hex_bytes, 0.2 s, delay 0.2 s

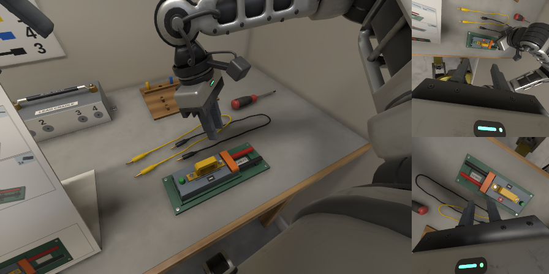R 20 269 274, 29 95 -11, -35 0 -94, 27. L -156 50 145, 40 89 22, 78 -45 43, 50. Base. Head -30 47. Camera 374, 0 73 68, 100 0 0

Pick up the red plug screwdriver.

7BA6247F86FB786BBFB547A98A38AC6D97F88148B4800800800800800
